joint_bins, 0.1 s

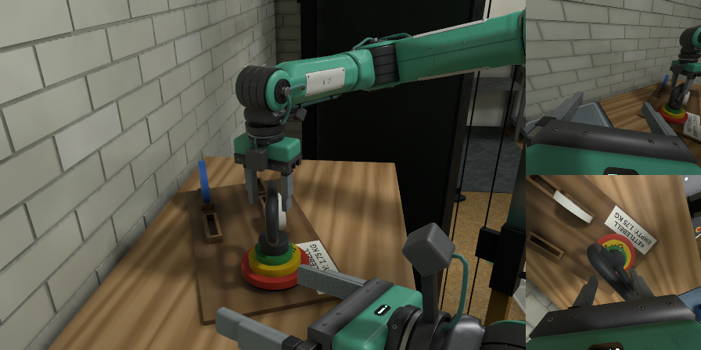R joints 73 28 -77 90 -105 95 -9, 621 -108 177, -1 0 -100, -94 35 1, 60. L joints -3 15 14 132 56 -54 141, 548 272 281, 88 -46 -11, -48 -85 -22, 110. Torso joints 700. Base. Camera 487 588 558, 18 -89 -42, -98 -18 -5

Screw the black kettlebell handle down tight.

132 131 130 136 128 130 132 138 128 128 128 128 128 128 128 255 128 128 128 128
